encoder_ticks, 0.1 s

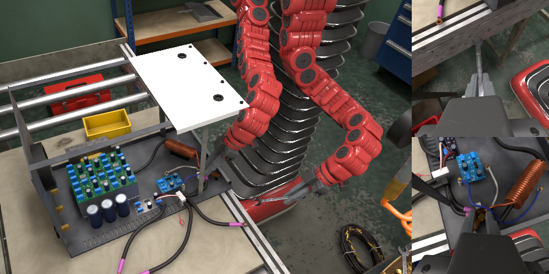R joints -83 20 12 10 -18 -33 82, 477 287 60, 46 -20 -87, -39 -92 0, 21. L joints 71 5 25 25 90 -35 -76, 290 480 23, 53 -26 -81, -43 -90 0, 9. Torso joints 678. Camera 856 863 916, -37 -59 -72, -87 48 6
1100,2270,2181,2166,1839,1671,2986,21,2861,2100,2329,2334,3068,1648,1180,9,678

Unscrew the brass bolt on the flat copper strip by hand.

1110,2317,2168,2099,1787,1699,3110,21,2860,2101,2329,2334,3068,1648,1180,0,677
